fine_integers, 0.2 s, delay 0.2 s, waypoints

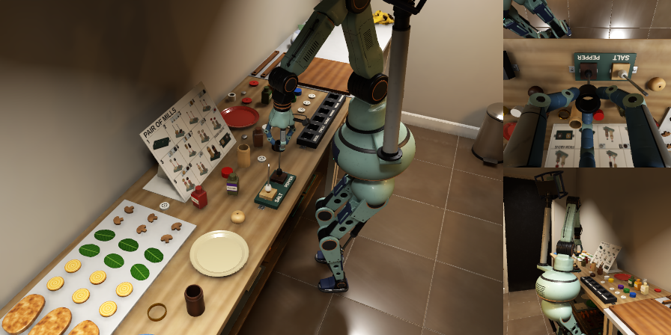R 311 228 183, 0 -1 -100, 79 61 -1, 31, tips 0 -21 146, 20 12 147, -23 13 146. Base. Camera 344 1495 1088, 5 -78 -63, -100 -5 -1
31073,22765,18323,13911,28150,-153,3131,0,-2141,14632,2000,1207,14662,-2253,1337,14614,0,0,0

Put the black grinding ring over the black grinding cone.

31097,22898,10304,13975,28068,27,1702,0,-794,14060,304,102,13766,-653,437,13814,8,9,0
